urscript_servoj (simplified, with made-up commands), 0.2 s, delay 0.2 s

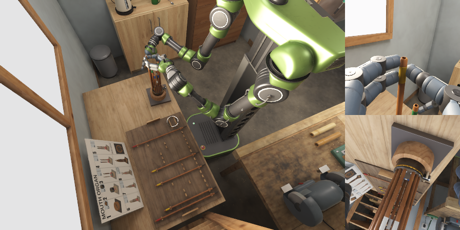R joints 49 7 101 73 -95 144, 464 -377 936, 18 66 -73, -90 -18 -39, 126, tips 0 -75 146, 12 74 147, -12 74 147. L joints -38 9 120 57 -58 49, 498 -223 1180, 73 -69 -2, -69 -73 -1, 4, tips 0 11 145, 12 -10 146, -12 -9 146. Torso joints 626. Base. Camera 559 502 1911, -12 -43 -90, -96 28 0
right: servoj([0.8471, 0.1244, 1.7694, 1.2657, -1.6609, 2.5110])
right: rq_move(0)
right: set_thumb([0.000, -0.075, 0.146])
right: set_index([0.012, 0.074, 0.147])
right: set_middle([-0.012, 0.074, 0.147])
left: servoj([-0.6672, 0.1484, 2.0952, 0.9983, -1.0037, 0.8615])
left: rq_move(247)
left: set_thumb([0.000, 0.011, 0.145])
left: set_index([0.012, -0.010, 0.146])
left: set_middle([-0.012, -0.009, 0.146])
set_torso([0.626])
set_base([0.000, 0.000, 0.0000])

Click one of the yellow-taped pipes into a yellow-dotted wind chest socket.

left: servoj([-0.6722, 0.1309, 2.1058, 0.9971, -0.9967, 0.8572])
left: rq_move(255)
left: set_thumb([0.000, 0.000, 0.140])
left: set_index([0.012, 0.001, 0.142])
left: set_middle([-0.012, 0.003, 0.141])
set_base([0.000, 0.000, 0.0001])
